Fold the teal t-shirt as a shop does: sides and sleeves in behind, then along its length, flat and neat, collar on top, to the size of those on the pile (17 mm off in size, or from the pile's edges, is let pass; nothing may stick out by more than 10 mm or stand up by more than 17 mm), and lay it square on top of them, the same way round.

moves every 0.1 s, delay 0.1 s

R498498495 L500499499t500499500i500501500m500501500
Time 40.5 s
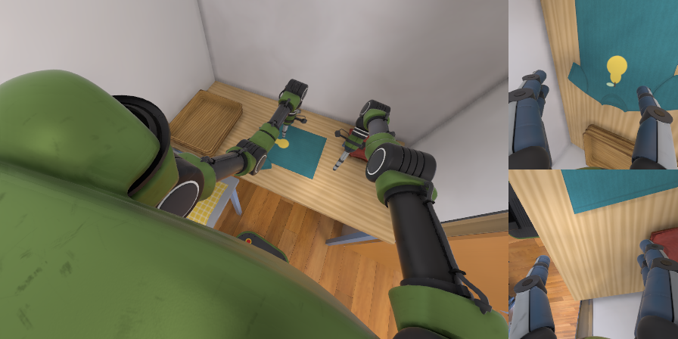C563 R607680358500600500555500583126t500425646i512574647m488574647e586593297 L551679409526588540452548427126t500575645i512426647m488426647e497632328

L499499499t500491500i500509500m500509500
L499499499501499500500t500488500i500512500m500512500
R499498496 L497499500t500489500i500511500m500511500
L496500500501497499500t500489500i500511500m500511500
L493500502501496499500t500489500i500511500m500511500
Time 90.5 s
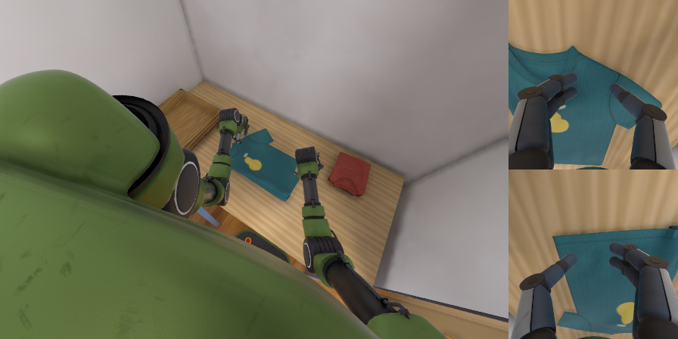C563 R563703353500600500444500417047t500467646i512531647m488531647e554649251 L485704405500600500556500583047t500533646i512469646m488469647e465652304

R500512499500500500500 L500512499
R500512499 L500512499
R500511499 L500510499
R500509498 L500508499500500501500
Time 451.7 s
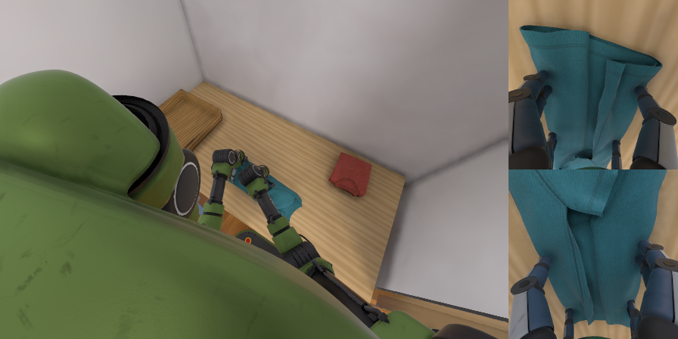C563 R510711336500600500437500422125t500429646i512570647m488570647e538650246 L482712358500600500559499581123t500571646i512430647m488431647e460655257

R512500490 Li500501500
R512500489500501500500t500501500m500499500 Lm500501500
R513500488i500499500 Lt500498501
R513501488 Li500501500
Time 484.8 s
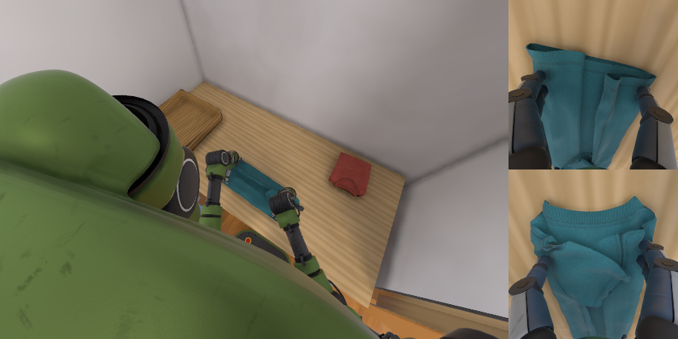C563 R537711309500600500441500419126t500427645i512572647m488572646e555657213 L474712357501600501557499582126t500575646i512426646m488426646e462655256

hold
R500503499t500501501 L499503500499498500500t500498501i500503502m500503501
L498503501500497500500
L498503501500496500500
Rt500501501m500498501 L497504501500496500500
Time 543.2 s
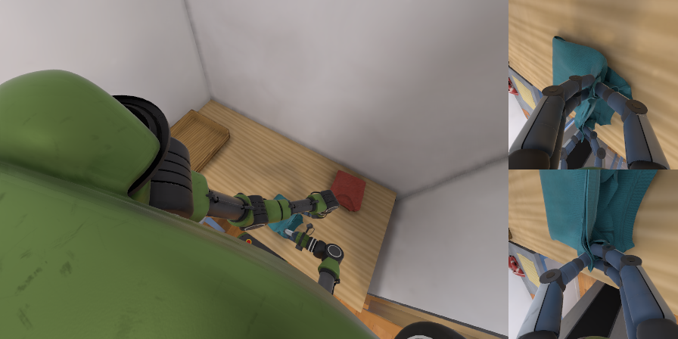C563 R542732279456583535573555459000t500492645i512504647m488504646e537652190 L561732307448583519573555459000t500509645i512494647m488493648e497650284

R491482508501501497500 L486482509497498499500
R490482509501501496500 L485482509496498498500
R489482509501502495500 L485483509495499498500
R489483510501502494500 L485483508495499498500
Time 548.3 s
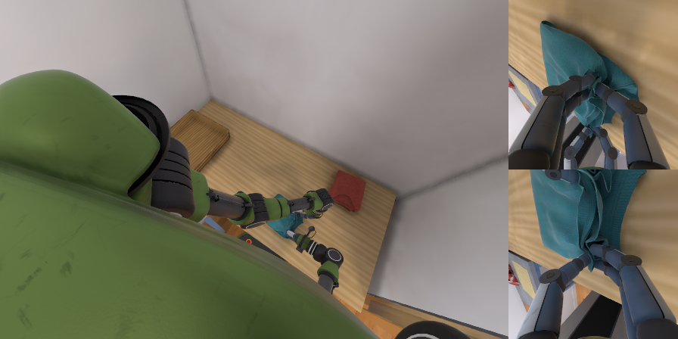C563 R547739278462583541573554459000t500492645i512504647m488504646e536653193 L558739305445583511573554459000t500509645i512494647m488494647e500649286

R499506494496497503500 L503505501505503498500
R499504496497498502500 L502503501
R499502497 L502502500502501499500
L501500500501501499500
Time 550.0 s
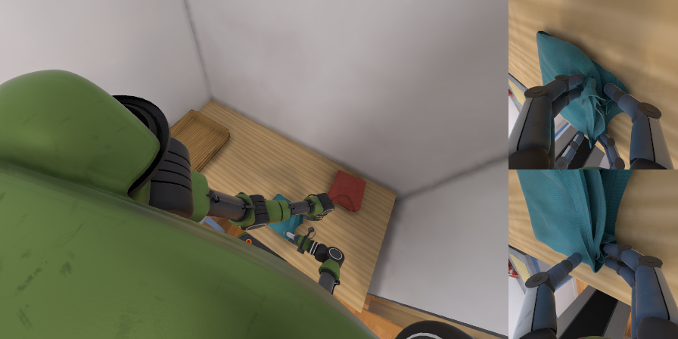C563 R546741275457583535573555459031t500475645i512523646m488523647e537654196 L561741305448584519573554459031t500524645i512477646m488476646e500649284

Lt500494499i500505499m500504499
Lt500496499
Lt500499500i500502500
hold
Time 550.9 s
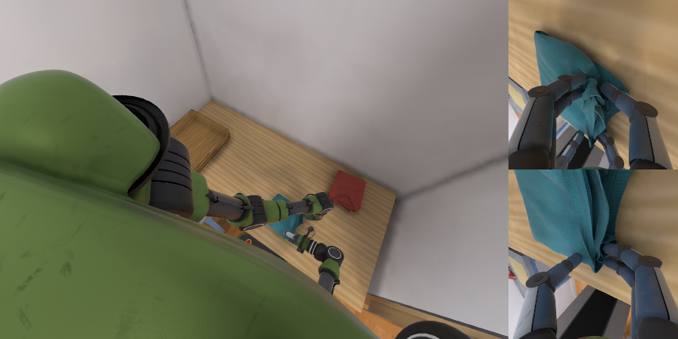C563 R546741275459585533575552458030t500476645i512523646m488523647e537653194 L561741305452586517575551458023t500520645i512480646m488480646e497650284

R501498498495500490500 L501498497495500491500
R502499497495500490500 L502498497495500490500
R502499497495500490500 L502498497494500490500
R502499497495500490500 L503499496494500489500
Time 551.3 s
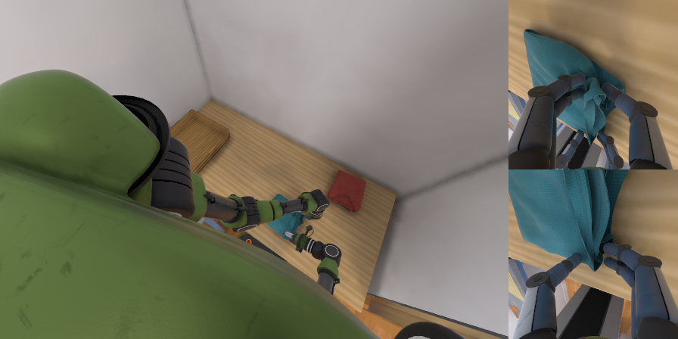C563 R547741274469591527580540456030t500476645i512523646m488523647e537652190 L562741304461591512580540455023t500520645i512480646m488480647e492652284

R502498497495500490500 L503499496494500490500
R503499495495500490500 L505499495495500490500t500504500i500497500m500497500
R505499494495500491500 L507499494496500491500
R507499493496500492500 L509499492496500492500i500497500
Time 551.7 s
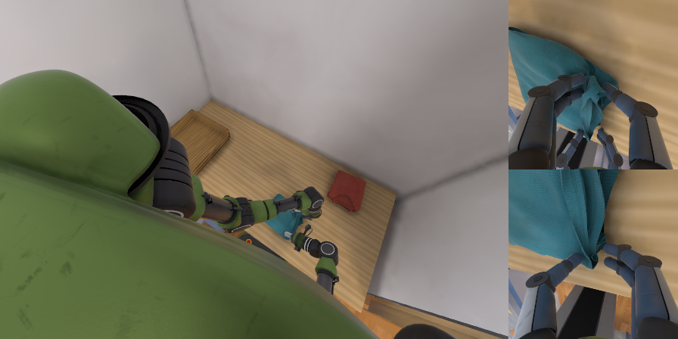C563 R548741273480596521584528454030t500476645i512523646m488523647e539651186 L563741303472596506584527453024t500521645i512480646m488479647e486654284

R509499492496500493500 L511499491496500493500
R509498492497500493500 L511499491496500494500
R508496492497500494500 L510496492497500494500
R505492493497500495500 L508492493498500495500
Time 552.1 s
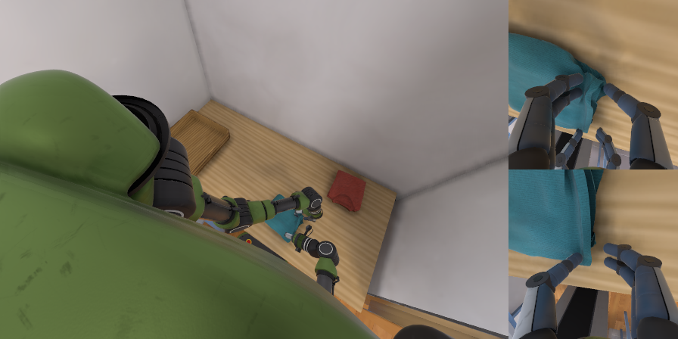C563 R552740271489598516586518452030t500476645i512523646m488523647e539651184 L567740300481598501586517452030t500524645i512477647m488477647e485654283

R503488495 L506488495498500497500
R501485496499500498500 L505485496498500498500
R501484496499500498500 L505484497499500498500
R501484496499500498500 L504484497499500498500
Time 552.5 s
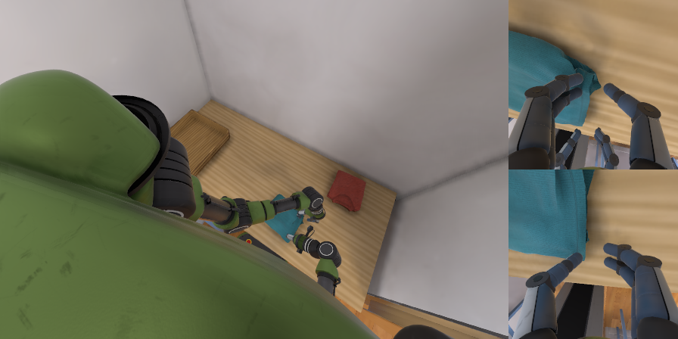C563 R553737269493599514587513452030t500476645i512523646m488523647e538650182 L570737298485599498587512451030t500524645i512477647m488477647e485654283

R501486497499500498500 L503486497499500498500
R500488498499500498500 L503488498
R500491498 L502491498
R500494498 L502493499500500499500
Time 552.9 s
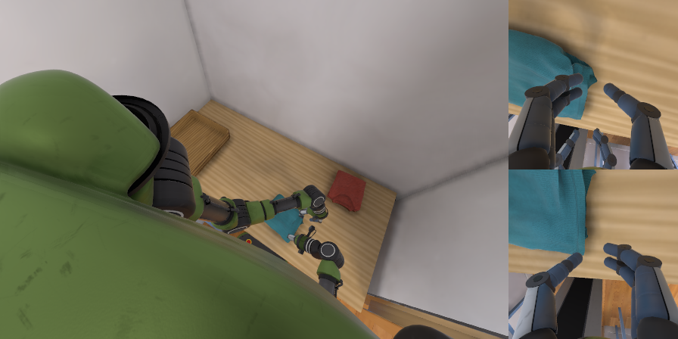C563 R554732268495599513587510452030t500476645i512523646m488523647e537648179 L572732297487599497587510451030t500524645i512477647m488477647e484654283

hold
hold
R499499500
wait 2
Rt500496500i500504500m500504500 Lt500509500i500491500m500491500
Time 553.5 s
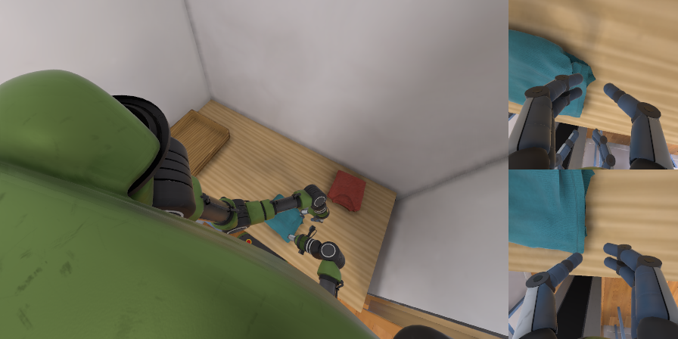C563 R554731267496599512587509452030t500476645i512523646m488523647e537648179 L573731297488599497587509451030t500524645i512477647m488477647e483654282

R498500500 L499499500500501500500t500515500i500485500m500485500
R497500501 L499499500500503499500
R496500502 L498499501500504499500
R494500504 L498500502501506499500
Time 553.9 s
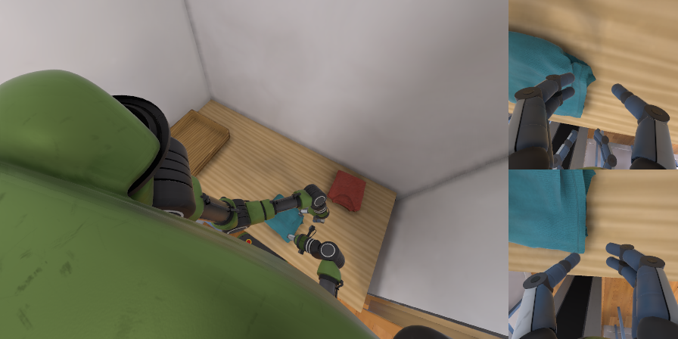C563 R554731268496599512587509452038t500472645i512527646m488527647e537648179 L573730297488599497586509450056t500537645i512464647m488464647e483654283

R493500505500501499500 L497500504502509498500
R491500507 L497500505502512498500
R489500508501500499500 L496500506502515497500
R486500510501500499500 L496500507502517497500
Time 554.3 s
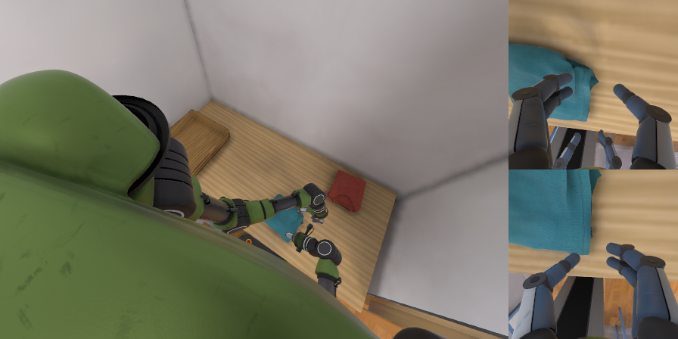C563 R552731270497599512587508451038t500472645i512527646m488527647e540648178 L572731299490600501580508440059t500539645i512462646m488462647e483654283

R485500511501500499500 L495500508503519497500
R484500512501500499500 L495500509503521496500
R484501512502500499500 L495500509503521496500
R483501512 L494500509503521496500
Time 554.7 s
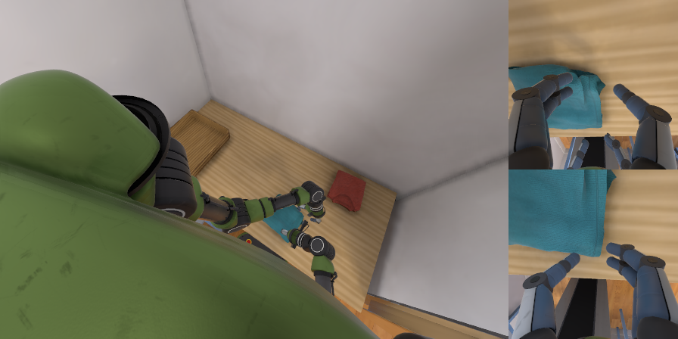C563 R547731274498599513587508452038t500472645i512527646m488527647e545649178 L571731302496600505564507424059t500539645i512462646m488462647e483654283

R483501512502501499500 L494500509504521496500
R484500512501501499500 L494500509504522496500
R484500512501500498500 L494501509504522497500
R484500512 L494501510503522498500
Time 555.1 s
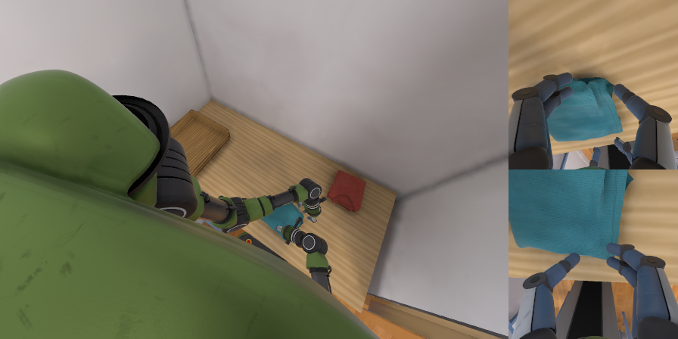C563 R541731278500599514587507451038t500472645i512527646m488527647e551650179 L569731305503599510543508410060t500539645i512462646m488462647e482655284

R484501512502500499500 L494501510504521499500
R485502511502500499500 L493501510504521500500
R485501511502500498500 L493501509505521501500
R486501510502500498500 L493501509505522502500
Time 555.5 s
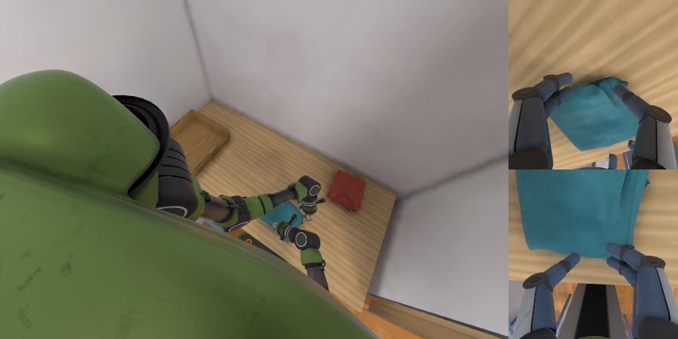C563 R536732282502599516587506451038t500472645i512527646m488527647e556651182 L567732309507599513518512402060t500539645i512462646m488462647e483654285

R486501510502500498500 L493501510505522502500
R486502510502500498500 L492502510505522503500
R485501510502500498500 L491502510505521503500
R486501510 L492502509505521503500
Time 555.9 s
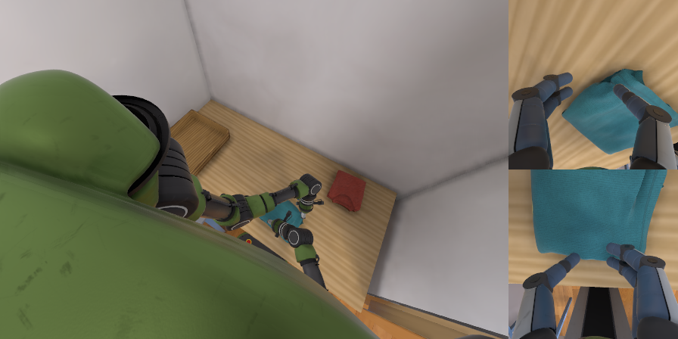C563 R531733287505598519587505451038t500472645i512527646m488527647e559653187 L565733313509598518488519403060t500539645i512462646m488462647e485654286

R486502509502500498500 L492502509505521502500
R486502510502500498500 L492502509505521502500
R486501509502500498500 L491502509505521502500
R487501509501500498500 L491501509504522502500
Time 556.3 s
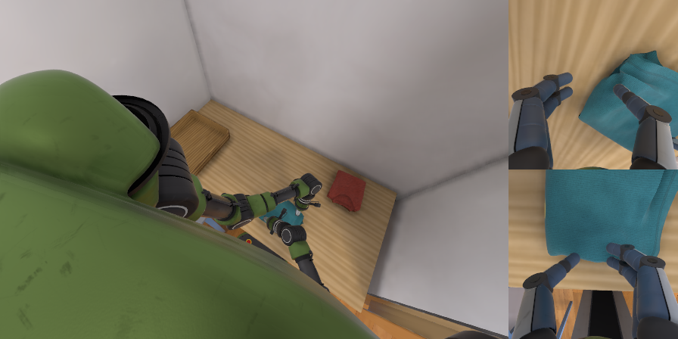C563 R527733290507598520587504451038t500472645i512527646m488527647e560654190 L562733316511597521466523409060t500539645i512462646m488462647e486653286

R488501509501500498500 L490501508502522501500
R489501508501500498500 L490501508499522500500
R490501507502500498500 L489501507498521499500
R490501507502500498500 L489501507497521499500
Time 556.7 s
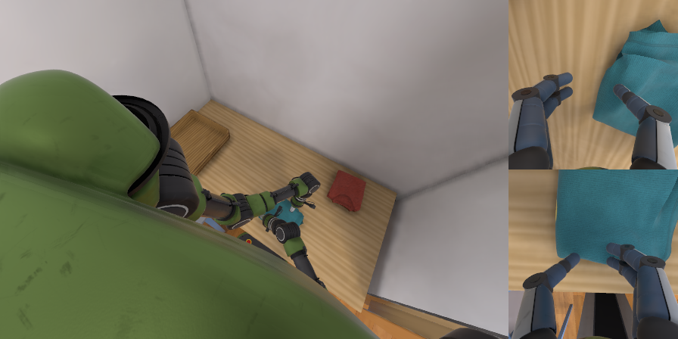C563 R523734293509597521587502451038t500472645i512527646m488527647e561655194 L560734319516597518443524421060t500539645i512462646m488462647e485653287

R490501507501500498500 L488501507497522499500
R490501507501500498500 L488501507497522499500
R491501507501500498500 L488501506497522499500
R491501506501500498500 L489501506497522499500
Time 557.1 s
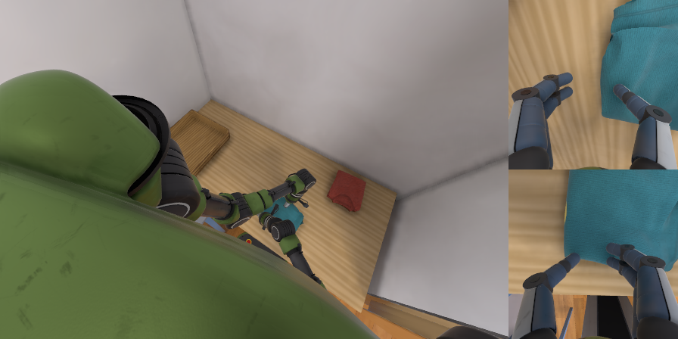C563 R520734296512597523587501451038t500472645i512527646m488527647e561655198 L556734322522597509425523438060t500539645i512462646m488462647e484654287

R492501506501500498500 L489501506497522499500
R492501506501500497500 L488501506497521499500
R492501506 L488501505497521499500
R492501506501500498500 L487501505497522499500
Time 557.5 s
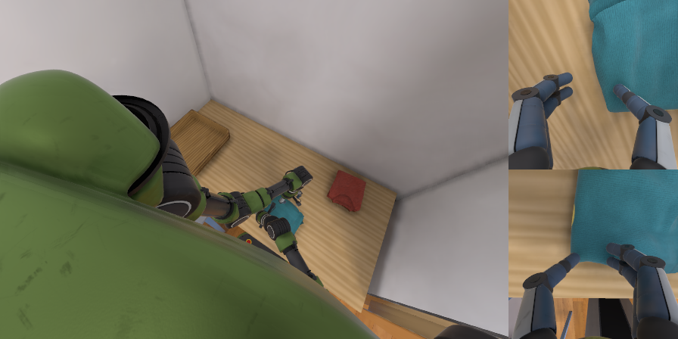C563 R518735298515596524587499451038t500472645i512527646m488527647e560656201 L552735324524597500411522459060t500539645i512462646m488462647e483654288

R493501505501500498500 L487501505497522499500
R494501504500500498500 L487501504497522499500
R495500504500500498500 L487501503497522499500
R495500503499500498500 L487501503498522499500
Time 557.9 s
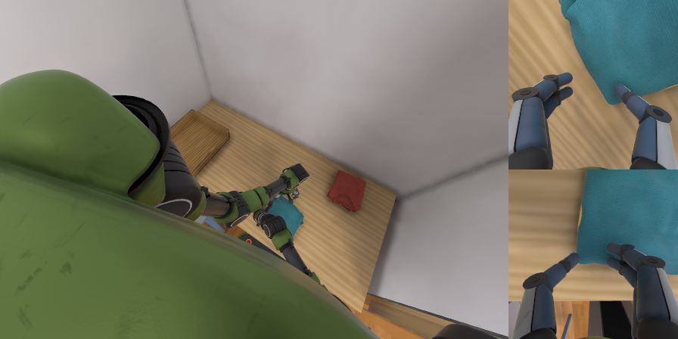C563 R516735300517596524587497451038t500472645i512527646m488527647e559656204 L548735325524596489404522483060t500539645i512462646m488462647e482654289

R495500503 L487500503498522499500
R495501503500500498500 L487500503498522499500
R495501503500500498500 L487500503498522500500
R495501503500500498500 L487500503498521500500
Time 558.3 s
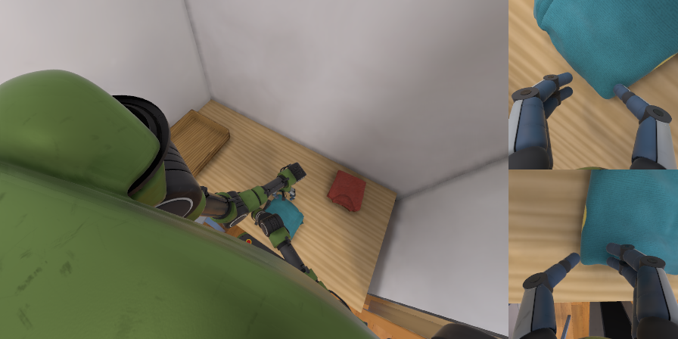C563 R514736302519595524587495451038t500472645i512527646m488527647e558657207 L543736326521596480403523509060t500539645i512462646m488462647e481654289

R496500503499500498500 L488500502498521499500
R496500503 L488500502498519499500
R496500503 L489501502498518499500
R496500502500500499500 L490501502498515500500
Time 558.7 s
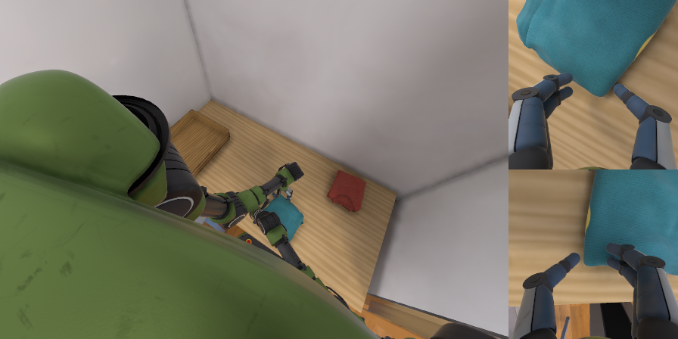C563 R513736303521595523587493451038t500472645i512527646m488527647e557657209 L539736327516595472408525531060t500539645i512462646m488462647e480655288

R497500501 L492500501498513500500
R498500501500500499500 L494500500499509500500
L496500500500507499500
L498500499500504499500
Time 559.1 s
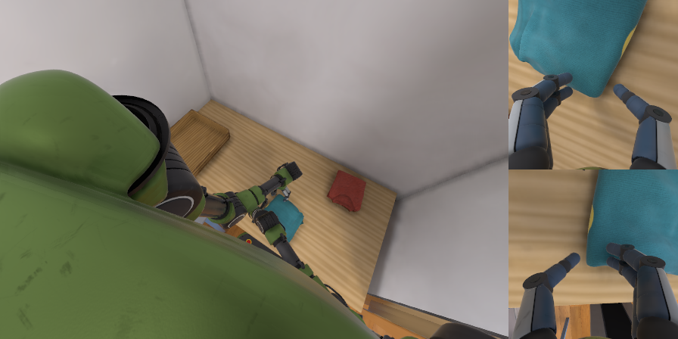C563 R512736304522595523587492451038t500472645i512527646m488527647e556657210 L536736328512594468414526544060t500539645i512462646m488462647e479655288

L498499499500503500500
L499499499
hold
hold
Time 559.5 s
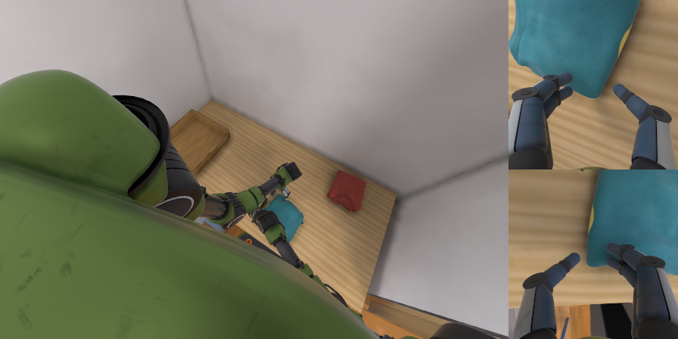C563 R512736304522595523587491451038t500472645i512527646m488527647e556657211 L536736328511594468416526547060t500539645i512462646m488462647e478655288

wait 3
R500500499 L501500499
hold
hold
L500499499
hold
L499499499
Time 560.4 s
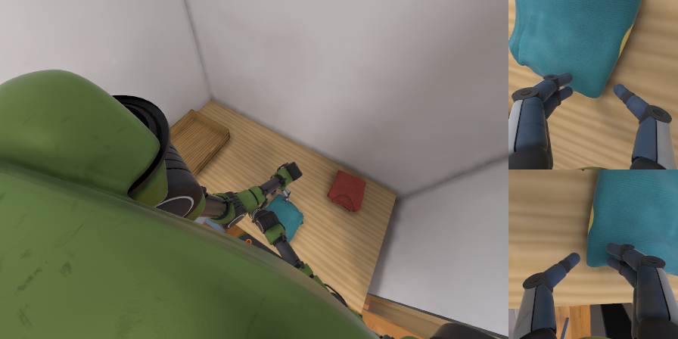C563 R512736304522595523587491451038t500472645i512527646m488527647e556657211 L536736328511594468416526547060t500539645i512462646m488462647e479655288

R500500499500500499500 L499500499
R500501499 L500501499501500501500
R501503499499500498500 L500502500502500502500
R501506500499500498500 L501504501502500503500
R502507500499500497500 L501505501502500504500
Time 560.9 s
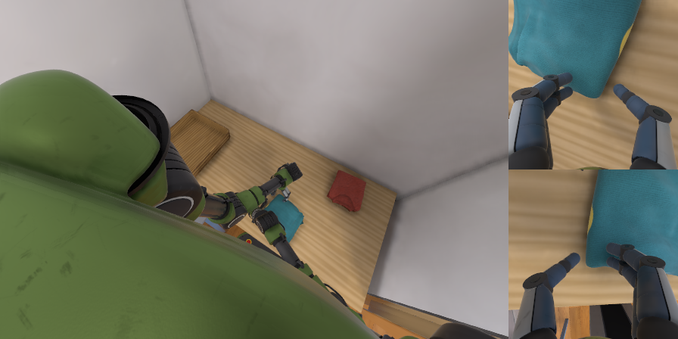C563 R513737304523595522587490451038t500472645i512527646m488527647e556657211 L536737328510594469415525547060t500539645i512462646m488462647e479655288

R502508500499500497500 L502506502503500505500
R502508500499500497500 L502506501503500504500
R501508499498500498500 L501507500502500503500
R500507499499500498500 L500508499502500503500
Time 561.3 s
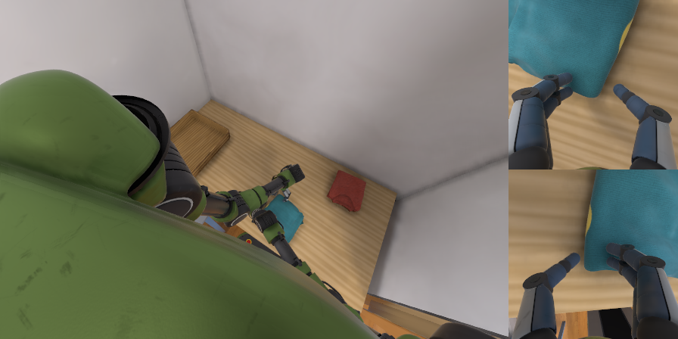C563 R513740304527594521586487451038t500472645i512527646m488527647e555657213 L537739329505596471414519548060t500539645i512462646m488462647e482654289

R499507499499500498500 L500508500
R499507500499500498500 L500508500501500502500
R499507500 L500508499501500501500
R500506499499500499500 L500506499501500501500
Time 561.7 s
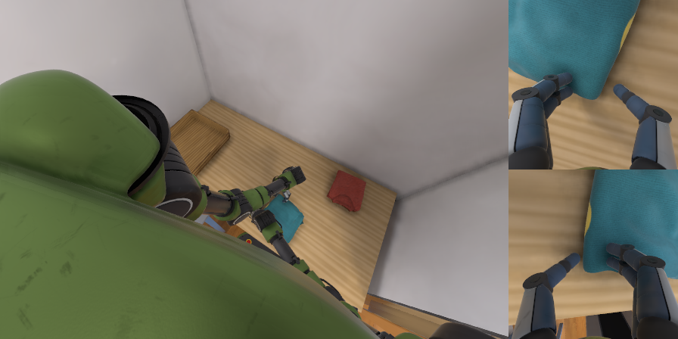C563 R513742304529594520586484452038t500472645i512527646m488527647e554657215 L537742329502596473414516548060t500539645i512462646m488462647e485653291

L500504499
R499502499
hold
hold
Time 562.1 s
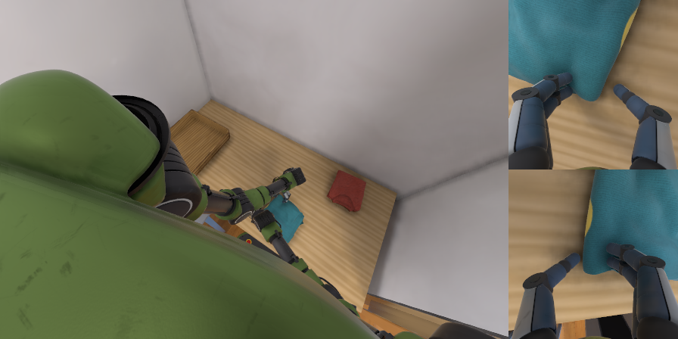C563 R513744304530594519586482452038t500472645i512527646m488527647e553657216 L537744329501596474414514548060t500539645i512462646m488462647e486653291

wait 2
L499499500t500496500i500504500m500504500
Rm500499500 L497500501499500500500t500493500i500507500m500507500
L496500502499499499500i500505500m500505500
L496500502499499498500t500498500
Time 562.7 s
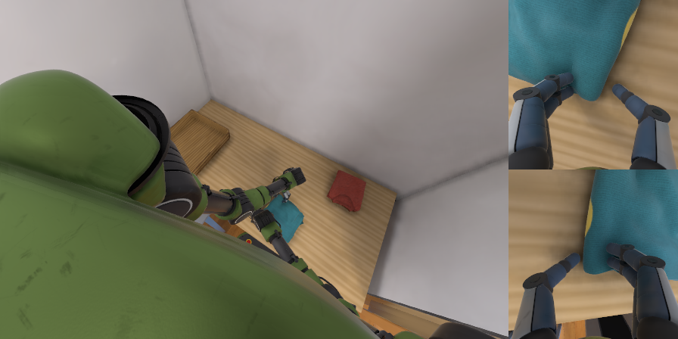C563 R513744304530594519586482452038t500472645i512527646m488527647e553657216 L537744329501596473414515548054t500536645i512465647m488465647e486653291

R500500499 L496499502499500498500t500495500i500505500m500505500
L496499501499500498500m500505500
L496499501i500505500m500505500
L496500500499500499500t500494499i500505499m500506499
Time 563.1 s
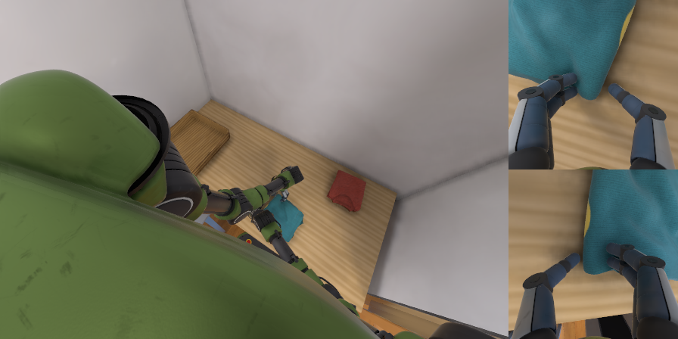C563 R513744304530594519586482452038t500472645i512527646m488527647e553657216 L536744330504596472414517548043t500530645i512470647m488470647e484653291

Rm500499500 L497500500t500486496i500511497m500511497
Lt500497500i500503500m500503500
Lt500504501i500498501m500497501
Rm500499500
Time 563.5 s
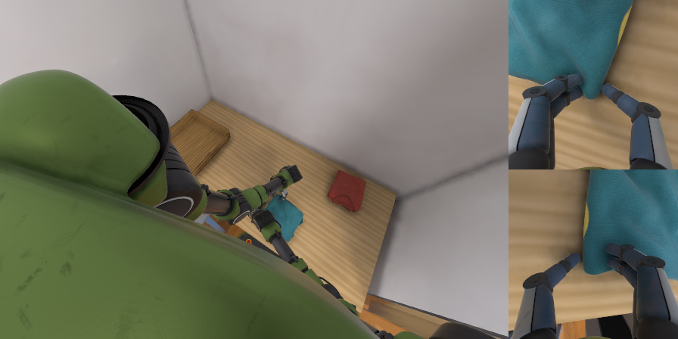C563 R513744304530594519586482452038t500472645i512527646m488527647e553657216 L535744330505596471414519547025t500520643i512478645m488478645e483653291

Lt500505501
hold
hold
R498499495501499501500t500504500i500496500m500495500 L498499495501500500500t500496500i500504500m500504500
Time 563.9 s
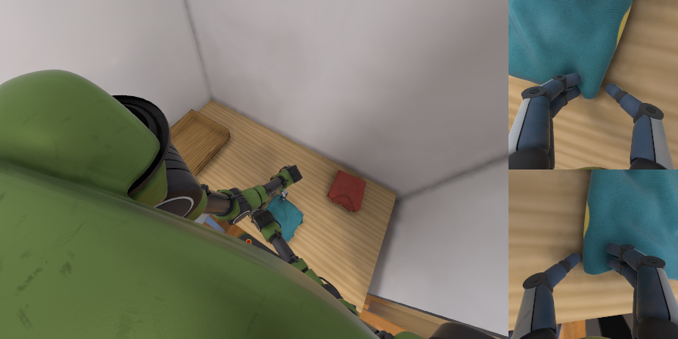C563 R513744304530594519586482452038t500472645i512527646m488527647e553657216 L535744330505596471414518547038t500528645i512473646m488473647e483653291

R498498491502499502500t500505500i500495500 L498498490502500501500i500505500m500505500
R499498491502499503500t500505500m500495500 L499498490502500502500t500495500m500505500
R501499493502500503500t500505500i500495500m500495500 L502497492502500503500t500496500i500505500m500505500
R502498497502500503500t500505500i500495500m500495500 L503498495502500503500t500496500i500505500m500505500
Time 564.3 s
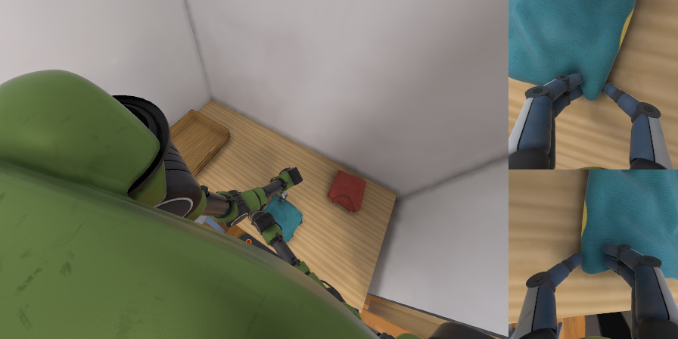C563 R513743302527594520587485452029t500477645i512522646m488523647e555657214 L534743328503596473414516548028t500523645i512478646m488478647e482654289

R503499497502500503500t500505500m500495500 L504498497502500503500t500496500i500505500m500505500
R503499497502500503500t500505500i500495500m500495500 L504498498502500503500t500496500i500505500m500505500
R503499498502500503500t500505500i500495500m500494500 L504498498502500503500t500496500i500505500m500505500
R503498498502500504500t500505500m500495500 L503498497502500503500t500496500i500505500m500505500
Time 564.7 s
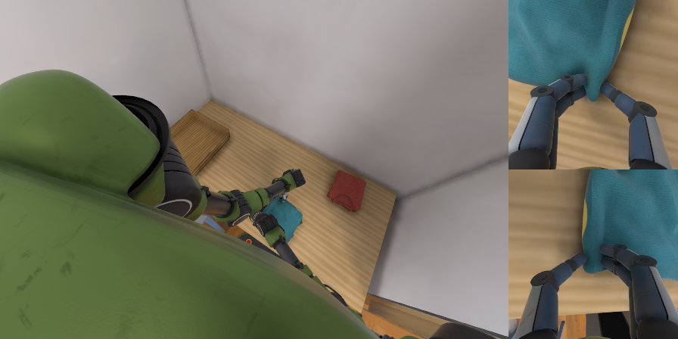C563 R514743301524594522587489452018t500482646i512517646m488518647e556657211 L536743327499597475413512548018t500519645i512484646m488483647e484653289

R503499498502500503500t500505500i500495500m500494500 L503498497501500503500t500495500i500505500m500505500
R503499497501500503500t500505500i500495500m500494499 L502499497501500502500t500495500i500505500m500505500
R502499498501500502500t500506500i500495500m500494500 L502499498501500502500t500495500i500505500m500505500
Rt500506500i500495500m500494500 Lt500495500i500505500m500506500
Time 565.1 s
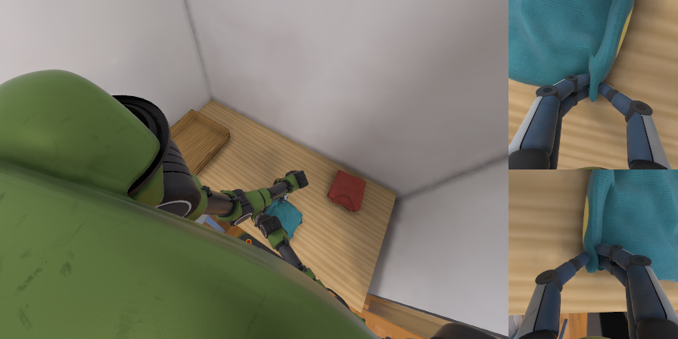C563 R515743301520595524587494452009t500487646i512512647m488513647e557657209 L536743327496597477413508548008t500514646i512489647m488489647e486653290

Rt500507499i500495500m500494499 L501499499t500494500i500506500m500506500
Rt500508499i500494500m500492499 Lt500494499i500506499m500506499
Rt500503499i500493500m500492499 Lt500498499i500507499m500507499
Ri500492499m500497499 Li500508499m500508499
